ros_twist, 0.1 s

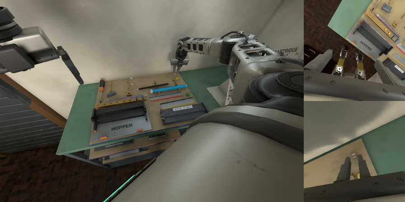R 507 -587 57, 20 -15 -97, -60 -80 0, 19. L 402 38 317, 0 0 -100, 0 -100 0, 110. Base. Head -38 51. Camera 100 -46 500, 50 -38 -78, -61 -79 0

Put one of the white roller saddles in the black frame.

right_twist: {linear: {x: -0.002, y: -0.008, z: -0.065}, angular: {x: -0.26, y: -0.40, z: 0.50}}
right_gripper: {position: 0.019}
left_twist: {linear: {x: 0.000, y: 0.000, z: 0.000}, angular: {x: 0.00, y: 0.00, z: 0.00}}
left_gripper: {position: 0.110}
cmd_vel: {linear: {x: 0.000, y: 0.000}, angular: {z: 0.00}}
head: {pan: 0.00, tilt: 0.00}
